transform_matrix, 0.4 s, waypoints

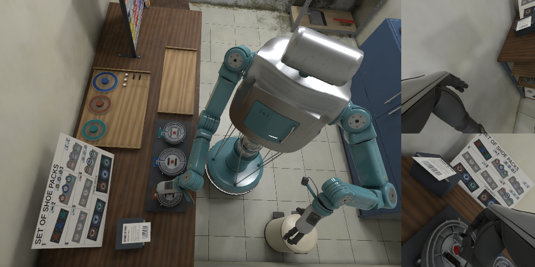R 571 -243 49, 2 -5 -100, 50 -86 5, 0, tips 17 36 106, 19 55 108, 6 45 63. L 445 251 270, 0 0 -100, -100 0 0, 96, tips 15 12 123, 21 -106 124, 4 -106 125. Base. Camera 724 -82 1176, -40 -14 -90, -52 85 9
right matrix: 0.866 0.500 0.025 0.571 0.500 -0.865 -0.046 -0.243 -0.002 0.052 -0.999 0.049; gripper: 0.000; thumb: 0.017 0.036 0.106; index: 0.019 0.055 0.108; middle: 0.006 0.045 0.063
left matrix: 0.001 -1.000 0.000 0.445 -1.000 -0.001 0.000 0.251 0.000 0.000 -1.000 0.270; gripper: 0.096; thumb: 0.015 0.012 0.123; index: 0.021 -0.106 0.124; middle: 0.004 -0.106 0.125
base: 0.000 0.000 0.000

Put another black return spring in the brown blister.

right matrix: 0.866 0.500 0.025 0.571 0.501 -0.864 -0.046 -0.243 -0.001 0.052 -0.999 0.030; thumb: 0.018 0.041 0.103; index: 0.020 0.049 0.105
